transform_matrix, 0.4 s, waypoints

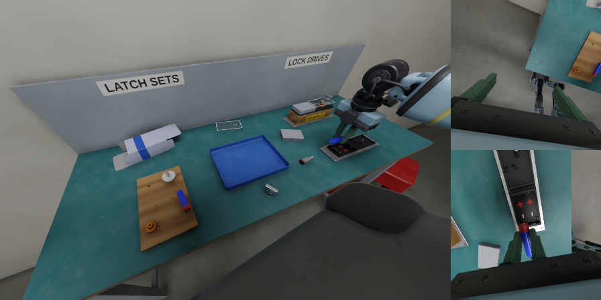R 374 -587 76, 0 -1 -100, -100 9 0, 17. L 403 338 273, 0 0 -100, 0 -100 0, 110. Base. Head -28 46. Camera 206 -38 427, 62 -32 -72, -46 -89 0
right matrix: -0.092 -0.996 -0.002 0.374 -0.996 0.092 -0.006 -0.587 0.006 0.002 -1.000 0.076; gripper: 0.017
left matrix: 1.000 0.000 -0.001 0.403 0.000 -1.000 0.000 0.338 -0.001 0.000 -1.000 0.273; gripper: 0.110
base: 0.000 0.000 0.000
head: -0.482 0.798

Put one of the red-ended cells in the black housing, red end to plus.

right matrix: -0.118 -0.993 -0.001 0.367 -0.993 0.118 -0.014 -0.623 0.014 0.000 -1.000 0.074; gripper: 0.009
left matrix: 1.000 0.000 0.000 0.403 0.000 -1.000 0.000 0.338 0.000 0.000 -1.000 0.274
